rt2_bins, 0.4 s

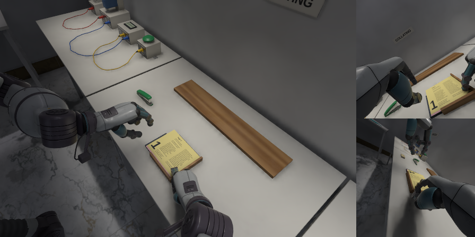R 538 -223 788, 9 16 -98, 49 85 18, 0, tips 44 96 117, 40 137 149, 8 50 80. L 541 -5 913, 50 -2 -86, -86 2 -50, 17, tips 21 -32 153, 23 -84 155, 9 -54 93. Base. Camera 366 -424 1453, 41 53 -75, 79 -61 0

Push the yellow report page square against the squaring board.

0 125 127 128 128 128 128 255 128 128 128 128 127 128 128 128 128 128 128 128 128 128 128 219 128 128 128 128 128 128 128 128 128 128 128 128
